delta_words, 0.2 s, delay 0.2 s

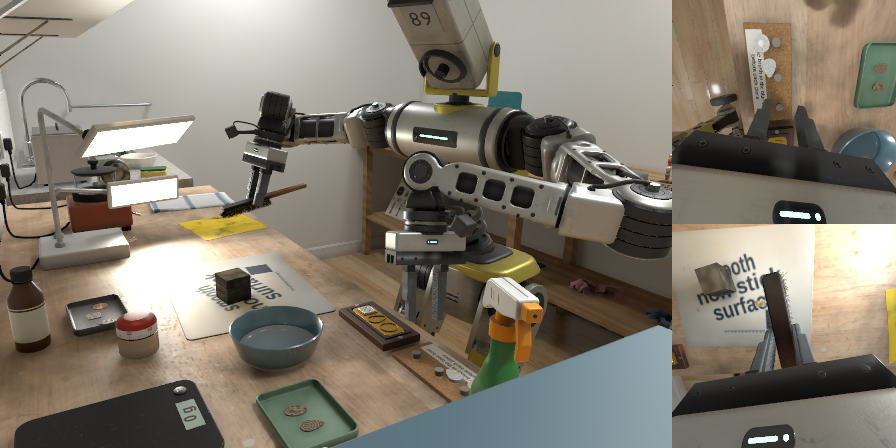R -181 285 1152, -24 96 -17, -59 -1 81, 24. L 133 354 726, -1 97 -26, -97 -8 -24, 33. Base. Camera 1324, 0 29 96, 100 0 0

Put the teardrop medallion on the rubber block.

R right 0 close 24 L right 19 down 12 near 23 tipaway 2 ccw 18 tipleft 1 B500500500
